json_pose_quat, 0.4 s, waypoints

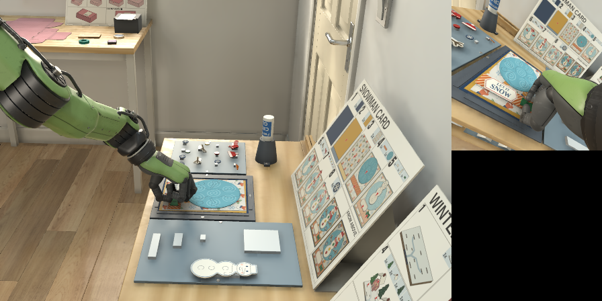R 263 -592 3, -2 -5 -100, -7 -100 5, 2, tips 18 33 107, 19 58 108, 7 44 67, -10 42 60. Base. Camera -744 -667 645, 89 -3 -45, -2 -100 2
{"arm": {"position": [0.263, -0.592, 0.003], "rotation": [0.026, 0.999, -0.037, -0.010], "gripper": 0.002, "thumb": [0.018, 0.033, 0.107], "index": [0.019, 0.058, 0.108], "middle": [0.007, 0.044, 0.067], "ring": [-0.010, 0.042, 0.060]}, "base": [0.000, 0.000, 0.000]}

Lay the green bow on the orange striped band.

{"arm": {"gripper": 0.011, "thumb": [0.018, 0.028, 0.107], "index": [0.017, 0.065, 0.109], "middle": [0.007, 0.044, 0.071], "ring": [-0.010, 0.041, 0.063]}}
